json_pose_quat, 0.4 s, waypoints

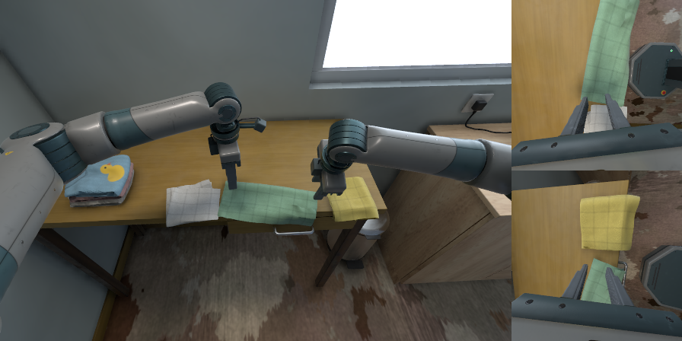R 566 -207 903, 28 -1 -96, -96 7 -28, 44. L 603 44 915, 0 0 -100, -99 -17 0, 41. Base. Head -3 49. Camera 135 -5 1488, 66 -3 -75, -5 -100 0
{"right": {"position": [0.566, -0.207, 0.903], "rotation": [0.099, -0.676, 0.724, -0.101], "gripper": 0.044}, "left": {"position": [0.603, 0.044, 0.915], "rotation": [0.001, 0.765, -0.644, 0.000], "gripper": 0.041}, "base": [0.000, 0.000, 0.000], "head": [-0.050, 0.851]}

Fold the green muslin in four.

{"right": {"position": [0.569, -0.198, 0.894], "rotation": [0.004, -0.643, 0.766, -0.004]}, "left": {"position": [0.623, 0.057, 0.897], "rotation": [-0.001, 0.643, -0.766, 0.002]}}
